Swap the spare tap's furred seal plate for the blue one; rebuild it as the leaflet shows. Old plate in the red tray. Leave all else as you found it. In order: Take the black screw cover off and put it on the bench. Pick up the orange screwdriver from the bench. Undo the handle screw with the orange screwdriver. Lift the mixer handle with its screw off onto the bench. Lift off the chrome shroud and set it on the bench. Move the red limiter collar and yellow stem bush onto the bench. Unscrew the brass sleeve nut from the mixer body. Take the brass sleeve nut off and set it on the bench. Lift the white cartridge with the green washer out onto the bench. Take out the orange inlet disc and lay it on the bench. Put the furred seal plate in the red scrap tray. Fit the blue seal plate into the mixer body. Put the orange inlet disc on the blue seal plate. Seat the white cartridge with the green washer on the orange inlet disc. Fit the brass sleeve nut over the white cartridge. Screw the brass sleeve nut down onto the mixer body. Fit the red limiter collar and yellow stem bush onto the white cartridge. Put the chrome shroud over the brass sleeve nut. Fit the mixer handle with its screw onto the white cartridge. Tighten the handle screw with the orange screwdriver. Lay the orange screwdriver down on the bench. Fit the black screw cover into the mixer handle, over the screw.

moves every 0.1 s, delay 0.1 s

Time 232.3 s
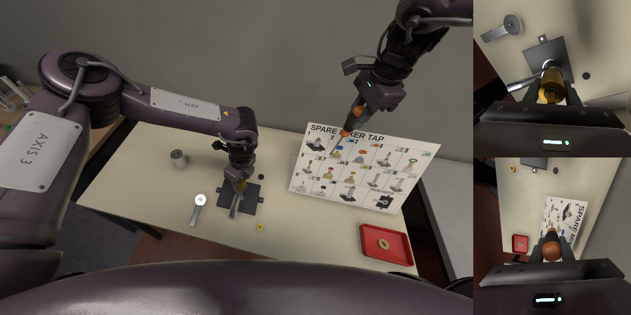C555 R581594343500600500498500600029e605508273 L504655330500600500570500572046e443545311 E500555

L499500498500557500500
L499500498500557500500
L499500498500557500500e505497499
L498500498500557500500e501502500
L498500498500557500500e502501500
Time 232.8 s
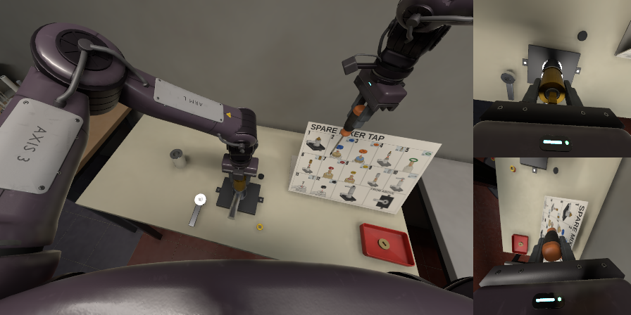C555 R581593343500600500498500600029e605507273 L504654330500600500596500472046e448537310 E500555

L498500498500556500500e501504501
L498500498500556500500e501502500
L498500498500556500500e504498499
L498500498500557500500e502501500
L498500498500557500500e499503501
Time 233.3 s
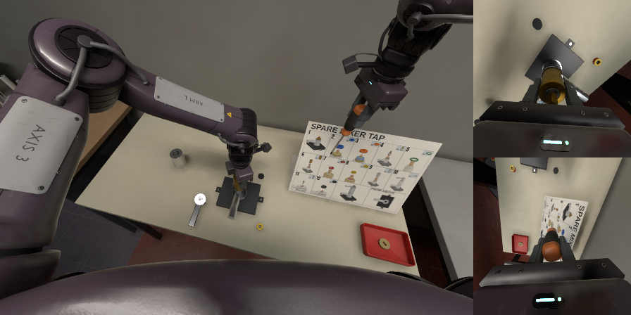C555 R581592343500600500498500600029e605507273 L504654330500600500520500402046e448536310 E500555

L498500498500556500500e500504501
L499500498500557500500e502501500
L498500498500558500500e502501500
L499499498500555500500
L499499497499534500500
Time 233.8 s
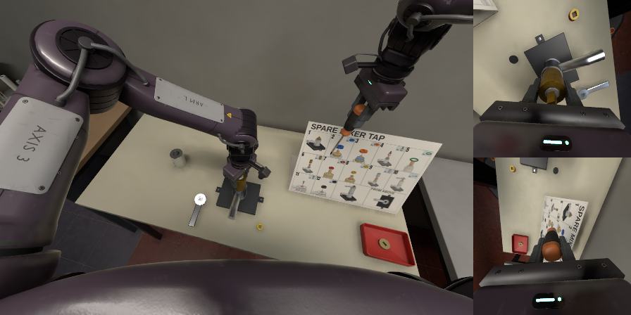C555 R581593343500600500498500600029e605507273 L504654330500600500425500434046e448537310 E500555

L499499497500514500500
hold
hold
L499499498500509500500
L499499498500516500500
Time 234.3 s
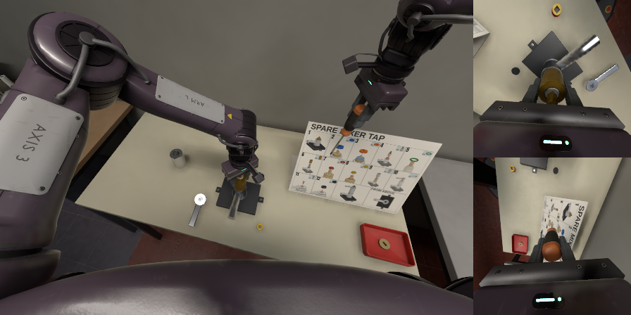C555 R581592343500600500498500600029e605507273 L504654330500600500412500453045e450535309 E500555

L499499497500513500500
hold
hold
L498499498500502500512
hold
L498499499500501500500
